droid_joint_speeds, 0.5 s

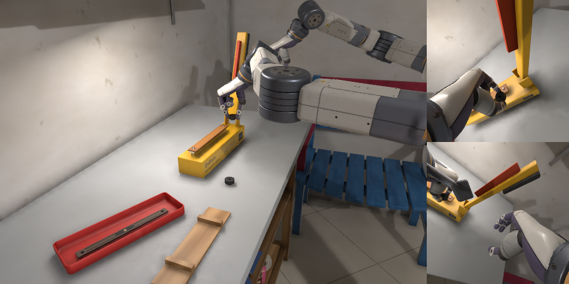R joints 93 55 -71 101 -109 84 -138, 600 -274 223, 0 0 -100, 100 3 0, 44, tips 15 17 125, 24 76 125, 6 76 125, -10 40 66, -22 39 60. L joints 93 2 -88 66 58 -80 70, 672 -71 124, -1 0 -100, -100 -7 1, 12, tips 15 -25 124, 15 -61 125, 6 -45 63, -10 -42 56, -22 -41 51. Torso joints 581. Base. Camera 225 806 475, 46 -78 -41, -87 -50 -3

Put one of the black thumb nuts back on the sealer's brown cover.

[0.00, 0.00, 0.00, 0.00, 0.00, 0.00, 0.00, 0.54, 0.000, 0.000, 0.000, 0.000, 0.000, 0.000, 0.000, 0.000, 0.000, 0.000, 0.000, 0.000, 0.000, 0.000, 0.000, -0.05, -0.09, 0.00, -0.23, -0.03, 0.09, -0.09, 1.00, 0.000, 0.000, 0.000, 0.000, 0.000, 0.000, 0.000, 0.000, 0.000, 0.000, 0.000, 0.000, 0.000, 0.000, 0.000, 0.001, 0.000, 0.000, 0.000]
